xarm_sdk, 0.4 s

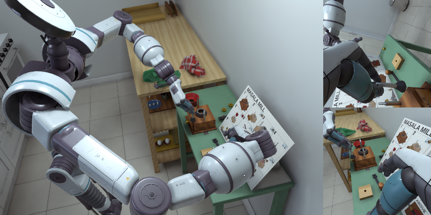R 676 -88 192, -54 19 -82, 34 94 0, 119, tips 21 -14 152, 30 130 154, 6 130 154. L 550 196 172, 62 -5 -78, -6 99 -11, 0, tips 21 -45 153, 24 -70 155, 9 -56 79. Base. Camera 516 -917 1111, -8 77 -63, 99 2 -11
right.set_servo_cartesian([675.7, -87.5, 191.7, 180.0, -34.8, 160.3])
right.set_gripper_position(850)
right.move_thumb(21.3, -13.7, 151.9)
right.move_index(29.9, 129.7, 153.6)
right.move_middle(5.8, 130.3, 154.5)
left.set_servo_cartesian([549.6, 195.6, 172.3, -171.8, 37.9, -171.6])
left.set_gripper_position(0)
left.move_thumb(21.4, -44.8, 152.8)
left.move_index(24.4, -70.2, 154.6)
left.move_middle(8.9, -55.8, 79.0)
base.move(0.0, 0.0, 0.0)

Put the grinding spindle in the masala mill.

right.set_servo_cartesian([675.9, -87.5, 191.7, 180.0, -34.7, 160.3])
right.move_thumb(21.2, -13.5, 151.9)
right.move_index(30.0, 129.5, 153.6)
right.move_middle(5.7, 130.2, 154.5)
left.set_servo_cartesian([593.9, 267.2, 185.1, -172.4, 37.8, -171.5])
left.move_thumb(23.5, -55.9, 149.8)
left.move_index(26.4, -59.2, 150.6)
left.move_middle(8.8, -55.5, 79.2)
base.move(0.0, 0.1, 0.0)
